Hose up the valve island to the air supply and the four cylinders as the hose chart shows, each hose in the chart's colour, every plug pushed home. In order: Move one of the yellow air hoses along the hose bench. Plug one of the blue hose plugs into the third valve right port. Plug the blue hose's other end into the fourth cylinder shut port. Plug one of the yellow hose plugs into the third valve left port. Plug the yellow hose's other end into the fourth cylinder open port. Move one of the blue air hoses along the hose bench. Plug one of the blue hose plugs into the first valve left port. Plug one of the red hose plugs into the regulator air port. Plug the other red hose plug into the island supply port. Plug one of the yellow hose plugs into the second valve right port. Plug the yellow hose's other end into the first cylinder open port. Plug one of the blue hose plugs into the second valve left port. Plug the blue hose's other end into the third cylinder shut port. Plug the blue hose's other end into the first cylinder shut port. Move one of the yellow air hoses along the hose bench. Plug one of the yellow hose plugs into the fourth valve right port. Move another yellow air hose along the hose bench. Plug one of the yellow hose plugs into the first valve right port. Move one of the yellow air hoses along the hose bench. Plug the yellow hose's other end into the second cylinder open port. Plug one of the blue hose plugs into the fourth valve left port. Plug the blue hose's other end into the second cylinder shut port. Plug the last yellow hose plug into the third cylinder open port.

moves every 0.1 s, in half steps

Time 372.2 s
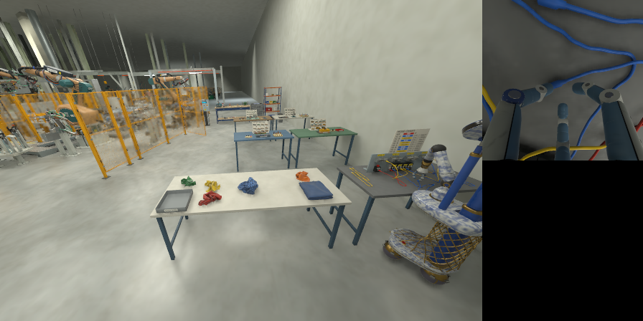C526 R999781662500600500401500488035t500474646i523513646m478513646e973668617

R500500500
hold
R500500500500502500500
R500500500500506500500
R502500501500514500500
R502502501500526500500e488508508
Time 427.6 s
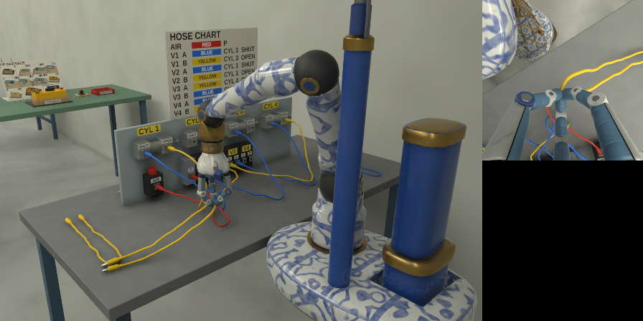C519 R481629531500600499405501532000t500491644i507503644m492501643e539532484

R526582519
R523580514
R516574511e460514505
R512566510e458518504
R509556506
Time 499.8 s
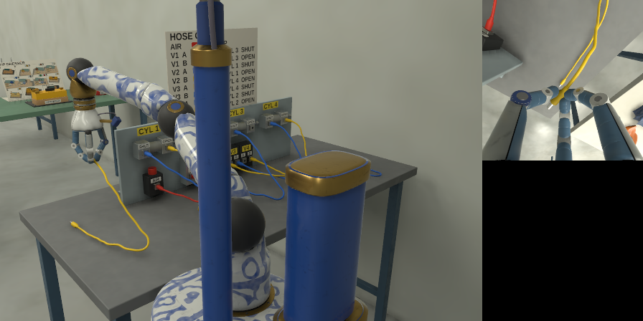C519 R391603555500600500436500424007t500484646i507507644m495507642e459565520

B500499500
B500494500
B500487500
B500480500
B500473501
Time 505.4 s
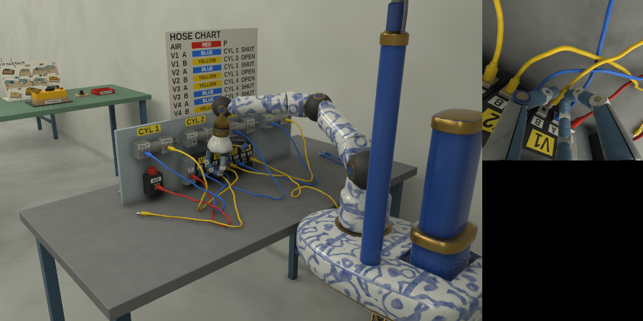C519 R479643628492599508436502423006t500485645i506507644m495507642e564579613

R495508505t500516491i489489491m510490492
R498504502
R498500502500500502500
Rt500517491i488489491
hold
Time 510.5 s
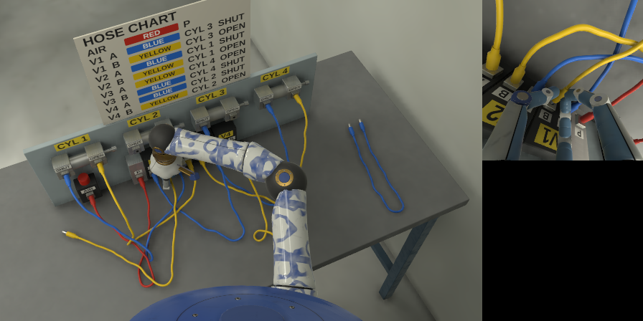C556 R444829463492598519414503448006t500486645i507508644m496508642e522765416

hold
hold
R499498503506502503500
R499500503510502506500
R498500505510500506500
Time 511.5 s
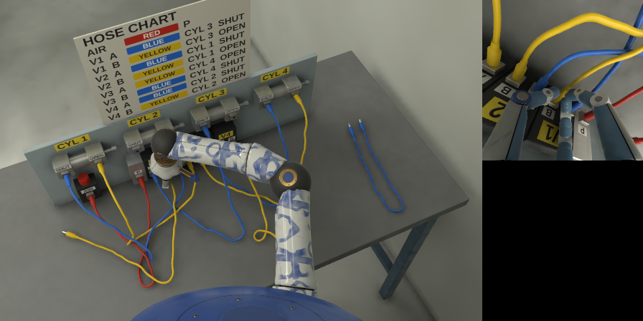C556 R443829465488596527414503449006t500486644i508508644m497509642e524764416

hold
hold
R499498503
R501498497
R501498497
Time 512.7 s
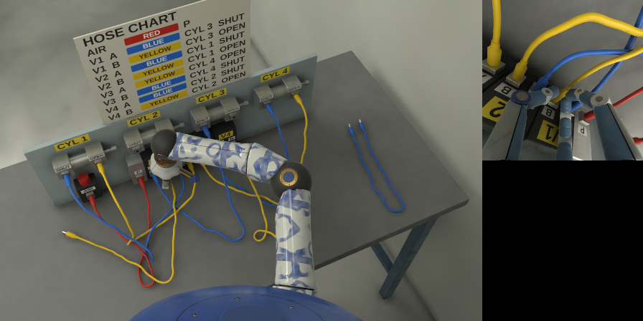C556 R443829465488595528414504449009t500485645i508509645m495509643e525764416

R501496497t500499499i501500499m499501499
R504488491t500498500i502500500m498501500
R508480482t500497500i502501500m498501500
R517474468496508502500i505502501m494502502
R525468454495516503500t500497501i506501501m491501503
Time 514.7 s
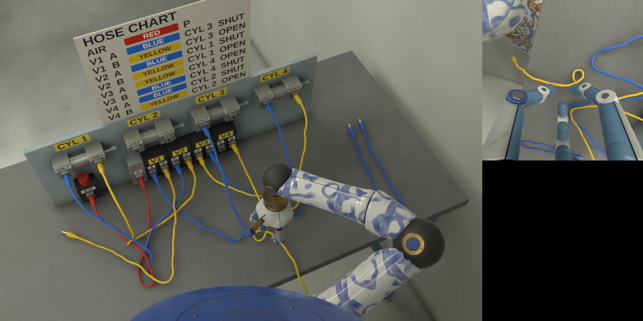C556 R518817413499600502477498597027t500478646i518511646m481511647e581738364

R545540487494528497500e511502478
R523538492497514499500e506504494
R509536495499506498500e501506506
R502526499
R500516500
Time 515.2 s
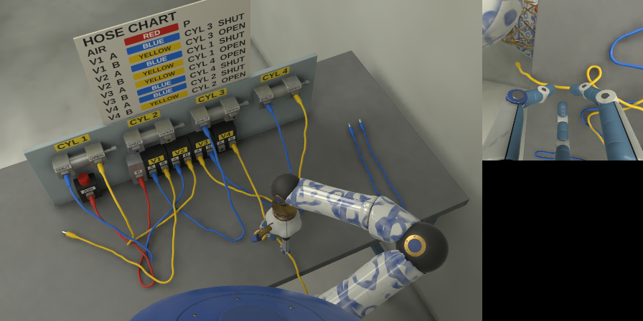C556 R523826411500600500487500599027t500478646i518511646m481511647e583739362

R500508500
hold
hold
R500506500t500497500i503502500m497501500
R500512500t500494500i506503500m495503500
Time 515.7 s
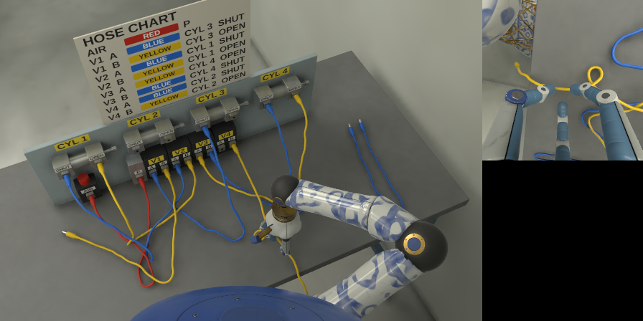C556 R523828411500600500486500599030t500477646i520512646m480511647e583739363

R501522502m495503500
R503530501
R503534501
R503532501
R501524502e507512512
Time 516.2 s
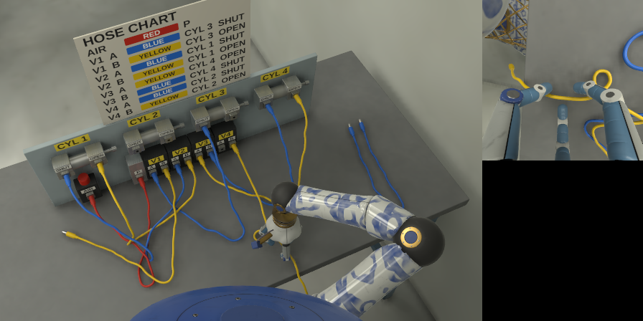C556 R523836411500600500486500599039t500472646i524514646m476514647e583741367

R500514500
R502508499
hold
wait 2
Rt500505500i496498500m505497500
hold
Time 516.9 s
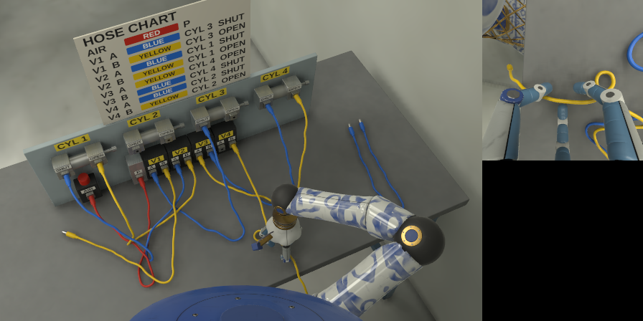C556 R523838411500600500486500599037t500474646i523513646m477514647e584742368

Rt500505500
Rt500505500i496498500m505497500
Rt500505500m505497500
Rt500505500i496498500m505497500
Rt500505500i496498500m505497500
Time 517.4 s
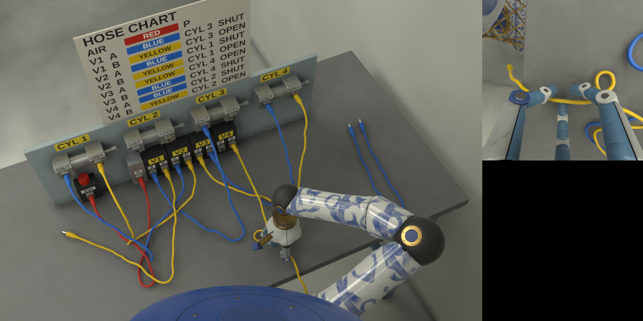C556 R523838411500600500486500599022t500482646i518511646m484509647e584742368

Rt500505500i496498500m505497500
Rt500505500i496498500m505497500
Rt500505500i496498500m505497499
Rt500505500i496497500m505497499
Rt500505500i496497500m505497500
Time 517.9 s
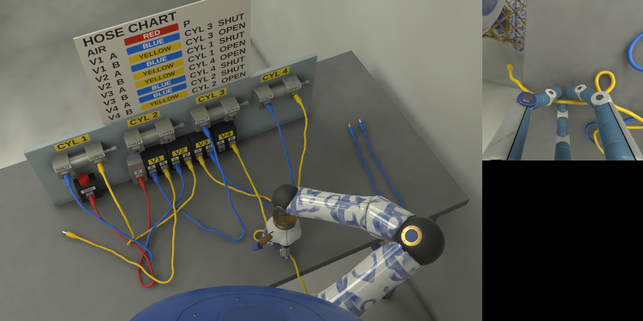C556 R523838411500600500486500599006t500490647i512507646m491505646e584742368

Rt500505500i496497500
Rt500506500i496498500m505497500
Rt500506499i496498500m506496499
Ri495497500m506495499
Rt500502498i495497499m502497498
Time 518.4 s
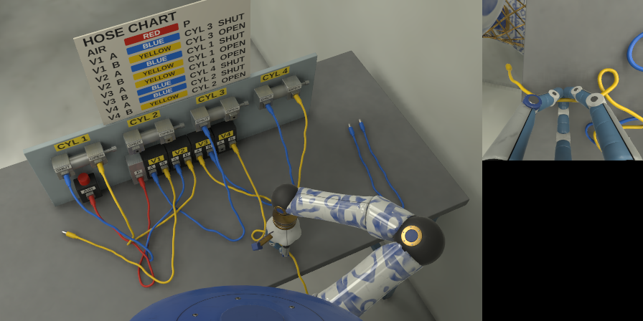C556 R523838411500600500486500599000t500493648i508505648m494505649e584742368

Ri494496499
Ri493496499
Rt500503499i497498499m504496498
Rt500512494i487493490m516490490
Rt500521488i476487480m527484480
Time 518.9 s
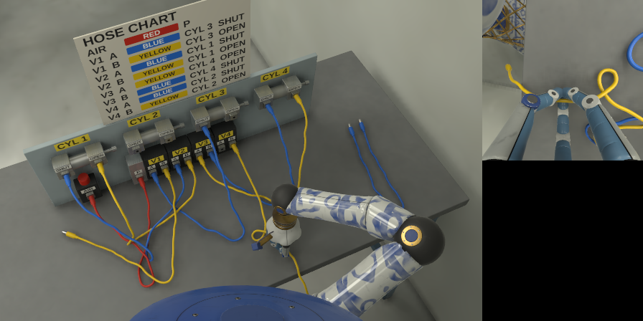C556 R523838411500600500486500599000t500493648i505503648m495504648e584742368

Rt500527482i470483472m532480471
hold
hold
hold
R499492503
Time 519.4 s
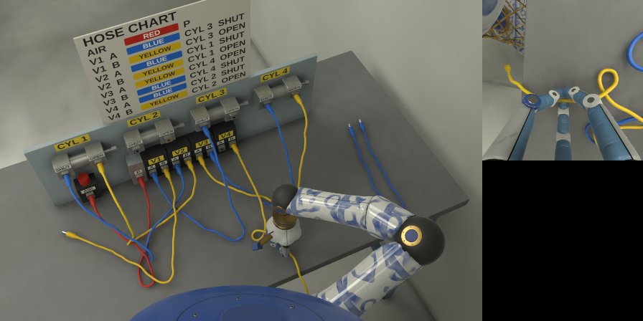C556 R523838411500600500486500599000t500494647i506502647m496504647e584742368

R498484505500496500500m530481472
R499474510500494500500
R500464513500492500500
R501452518500488500500
R501442522500484500500
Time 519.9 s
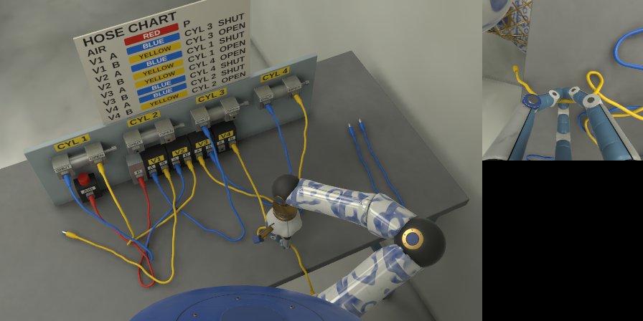C556 R523829414500600500480500598000t500494647i506502647m496504647e583741366

R502438524500480500500e504502498
R504438525500474500500
R507440526500466500500
R510442527500460500500
R512446527500452500500e505516513
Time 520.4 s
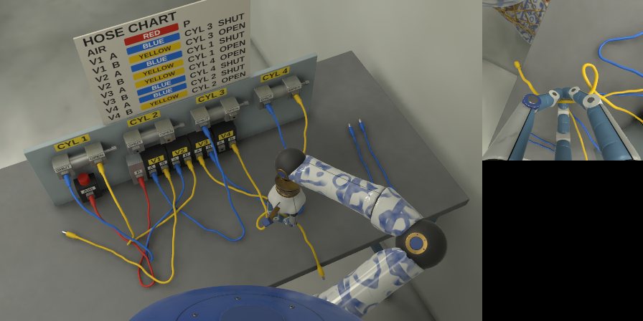C556 R525812421500600501454499589000t500494647i506502647m496504647e584741365

R516446530499446498500e506522520
R518450529499442498500
R519454526500440500500
R520464524500442500500
R521472523502442499500e506524520
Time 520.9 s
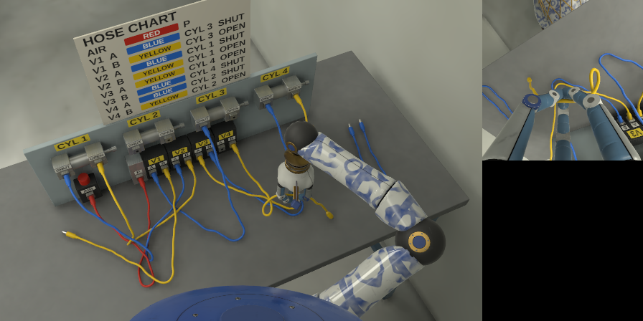C556 R530799429499600500415499552000t500494647i506502647m496504647e586747370

R524484519501442497500e505514509
R526494515499442498500e502502499
R527500513500442500500e504502495
R526504511502446499500e505500493
R524506510502454499500e504502495
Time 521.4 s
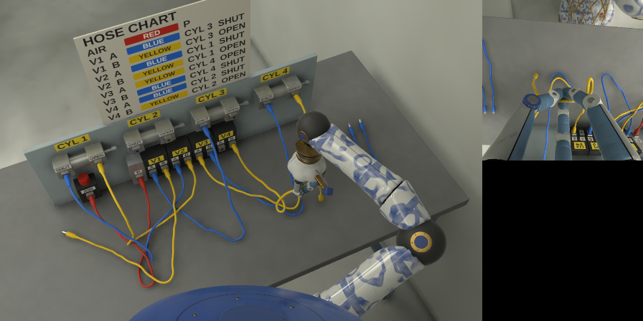C556 R537798433500600500400500500000t500494647i506502647m496504647e587749370

R518504508500462500500
R513502507500474500500
R506502503502484499500e500496496
R503500501
R502498499500498500500
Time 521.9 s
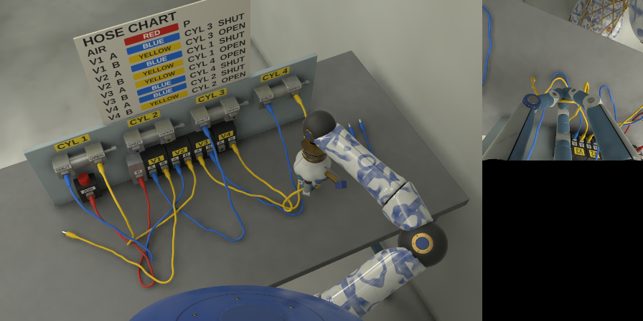C556 R540799434500600500402500478000t500494647i506502647m496504647e588750370

hold
hold
hold
hold
hold
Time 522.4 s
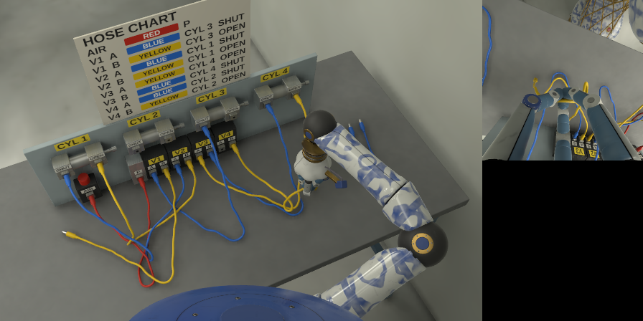C556 R540799434500600500402500478000t500494647i506502647m496504647e588750370

hold
hold
hold
hold
hold
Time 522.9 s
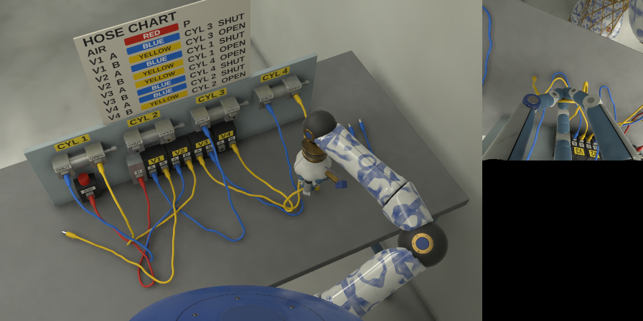C556 R540799434500600500402500478000t500494647i506502647m496504647e588750370

R504500498500504500500
R512498496500512500500
R521496493500522500500
R528496489500530500500
R534496486500538500500
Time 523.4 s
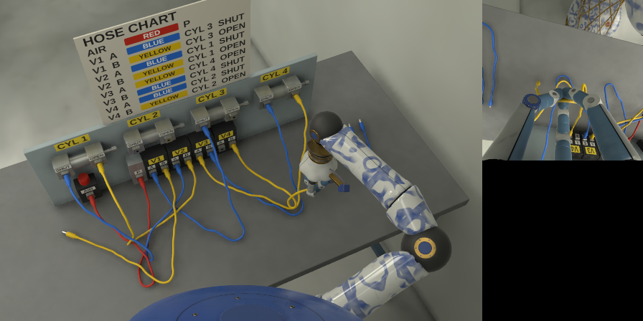C556 R544798433500600500400500494000t500494647i506502647m496504647e589748366

R536498483500542500500
R533506480500538500500
R521514480499530498500
R507526480497518499500e508506482
R493538479498506501500e512516489
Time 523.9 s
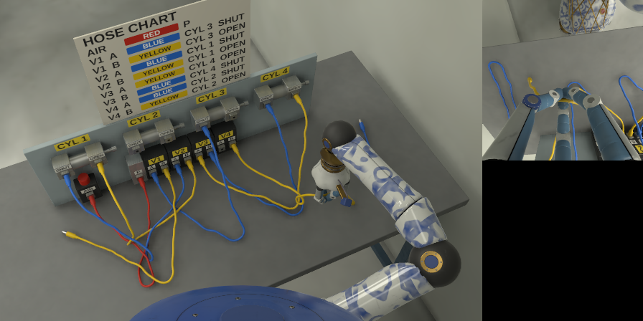C556 R551801428500600500403500524000t500494647i506502647m496504647e591746358

R482546480500498500500e512516493
R475548479500492500500e511514499
R472552478500490500500e510516501
R472554478500490500500e510518501
R470552478501488502500e509518504
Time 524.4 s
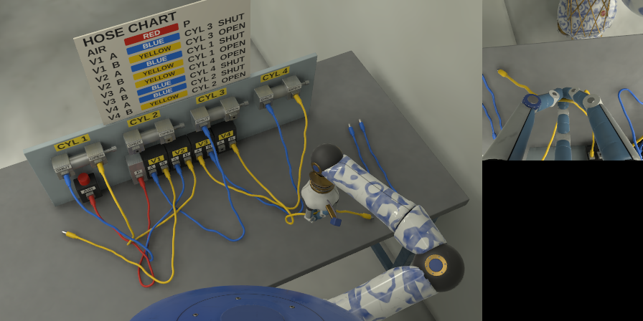C556 R545815422501600500402501518000t500494647i506502647m496504647e593751357

R470550478501488502500e508518507
R472548478498488501500e507518512
R474546482498490501500
R479546486500492500500
R483544489500492500500
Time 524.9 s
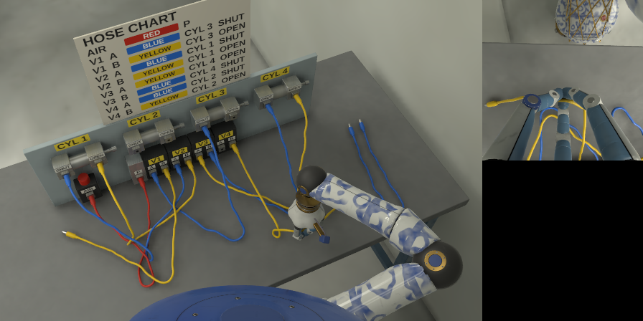C556 R537829417500600500400501508000t500494647i506502647m496504647e594755361

R486540491501494502500
R490538494501496502500
R494532497e505516509
R496524497500498500500e503516510
R496516497e498502505
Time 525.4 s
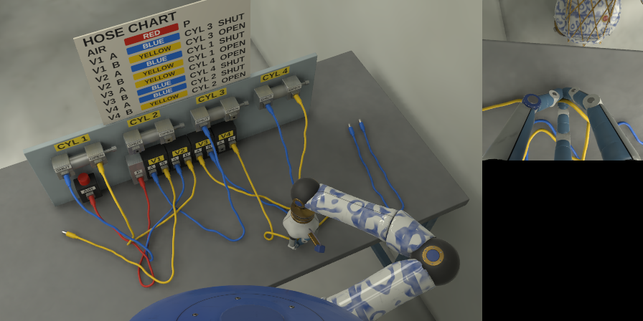C556 R535839415500600500400500505000t500494647i506502647m496504647e595759364

R497510499500498500500e495490503
R500504500e496490500
hold
hold
R499502498t500524483i470484474m529482473
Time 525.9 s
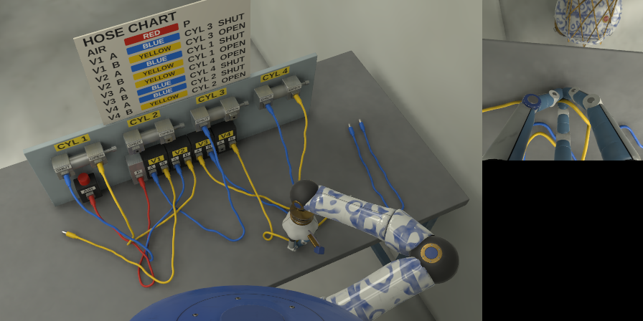C556 R534840415500600500400500504000t500494647i506502647m496504647e594757364

R499504498t500510491i484492485m516490485
Rt500485498i509506497m490505497
Rt500471500i525516500m473515500
Rt500471502i526516502m471517502
Rt500481501m480512502
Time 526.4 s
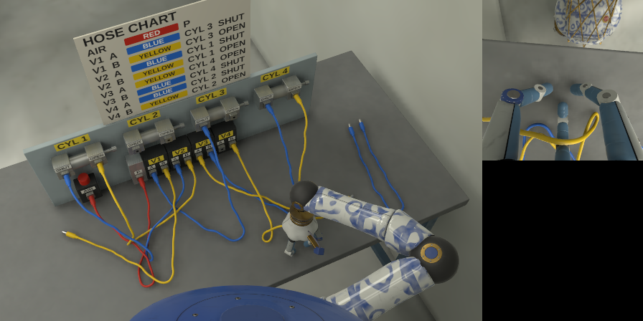C556 R534841415500600500400500504042t500469646i524514646m475515647e594758364

Rt500493500m492505500
Rm498501500
R500492500
R500482500
R500466500
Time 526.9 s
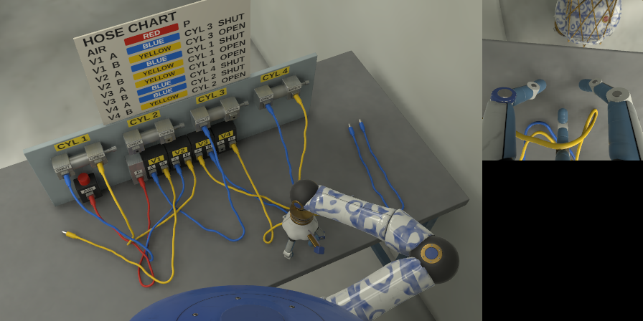C556 R534839415500600500400500504059t500462646i533519647m467519647e594757364

R500450500
R500436500e495478482
R500432500e495480482
R500456500
hold
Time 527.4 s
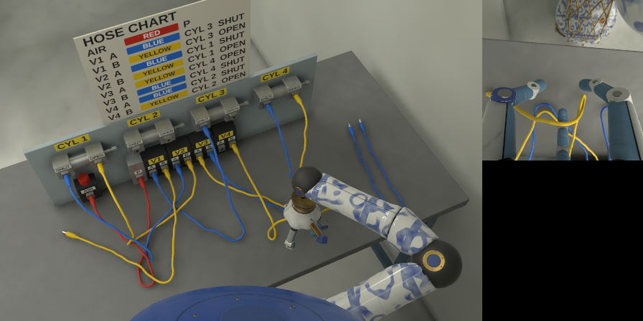C556 R534824415500600500400500504060t500462646i533519647m467519647e593751359

hold
hold
hold
R501500502t500495500i504503500m496502500
R502502504t500489500i509506500m491505500
R504506507t500485500i513508500m487508500
